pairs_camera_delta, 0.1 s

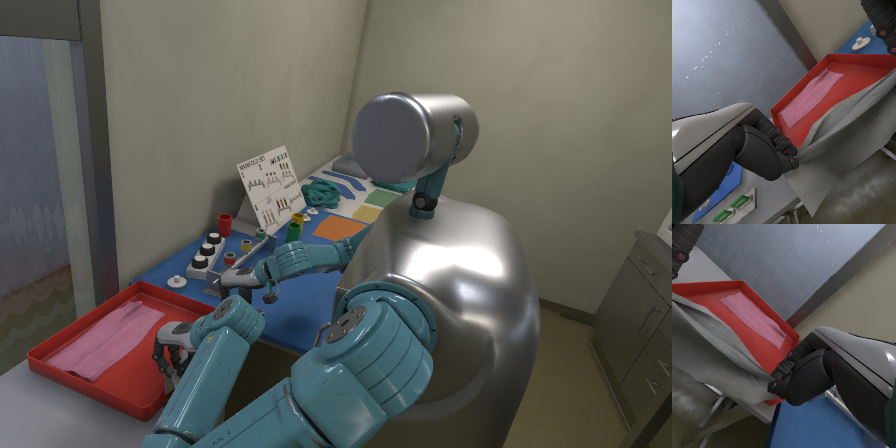R -254 204 925, -32 84 44, -90 -41 14, 0, tips 16 30 124, 21 45 124, 3 44 124. L -312 274 750, -32 84 44, 90 42 -14, 0, tips 15 -31 124, 21 -45 124, 3 -45 124. Base. Camera 724, 17 -89 -41

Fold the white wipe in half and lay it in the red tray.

R: position x=-14 y=+6 z=+8 thumb thumb_x=+2 thumb_y=+31 thumb_z=-12 index index_x=-3 index_y=-19 index_z=-10 middle middle_x=+3 middle_y=-8 middle_z=-5 | L: position x=-15 y=+6 z=+8 rotation rx=-0.1 ry=+0.1 rz=-0.6 thumb thumb_x=+4 thumb_y=-32 thumb_z=-13 index index_x=-4 index_y=+19 index_z=-11 middle middle_x=+3 middle_y=+8 middle_z=-5
